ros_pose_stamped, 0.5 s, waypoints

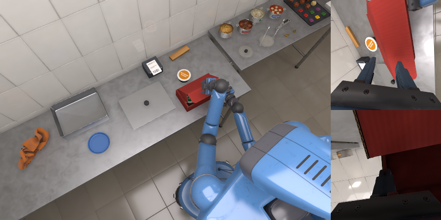R 607 -305 138, 100 -6 -8, 6 100 2, 2. L 590 -162 239, 51 0 -86, -75 49 -44, 50. Base. Camera 110 363 1496, 34 -18 -92, -51 -86 -2
right_pose: {position: {x: 0.6072, y: -0.3053, z: 0.1385}, orientation: {x: 0.029, y: 0.733, z: -0.011, w: 0.680}}
right_gripper: {position: 0.0025}
left_pose: {position: {x: 0.5905, y: -0.1623, z: 0.2391}, orientation: {x: -0.488, y: 0.832, z: -0.132, w: 0.230}}
left_gripper: {position: 0.0496}
base: {forward: 0.0000, left: 0.0000, turn_left: 0.000}

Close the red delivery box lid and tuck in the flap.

right_pose: {position: {x: 0.6079, y: -0.3059, z: 0.1383}, orientation: {x: 0.028, y: 0.734, z: -0.010, w: 0.678}}
right_gripper: {position: 0.0042}
left_pose: {position: {x: 0.6020, y: -0.2119, z: 0.2370}, orientation: {x: -0.575, y: 0.800, z: -0.174, w: -0.001}}
left_gripper: {position: 0.0526}
base: {forward: 0.0003, left: -0.0007, turn_left: 0.000}
